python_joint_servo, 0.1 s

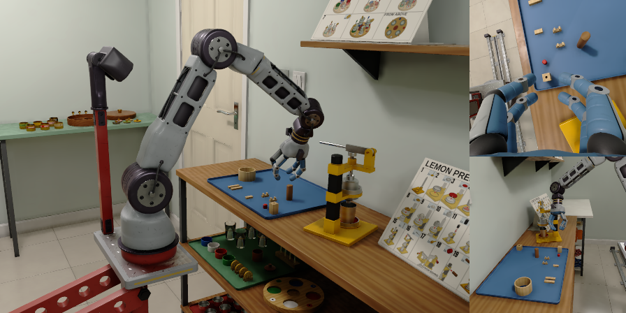R joints 7 23 105 29 62 -11, 810 43 979, -4 44 -90, 97 -19 -14, 35, tips 18 -25 146, 18 25 147, -18 25 146, -18 -25 146. Torso joints 346. Base. Camera -99 -1177 1449, 49 83 -26, 87 -50 1
arm.servo_j([0.130, 0.395, 1.833, 0.510, 1.082, -0.187])
arm.gripper.move(0.035)
arm.move_thumb(0.018, -0.025, 0.146)
arm.move_index(0.018, 0.025, 0.147)
arm.move_middle(-0.018, 0.025, 0.146)
arm.move_ring(-0.018, -0.025, 0.146)
torso.move(0.346)
base.move(0.000, 0.000, 0.000)

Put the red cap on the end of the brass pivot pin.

arm.servo_j([0.144, 0.524, 1.888, 0.761, 1.104, -0.584])
arm.move_middle(-0.018, 0.026, 0.146)
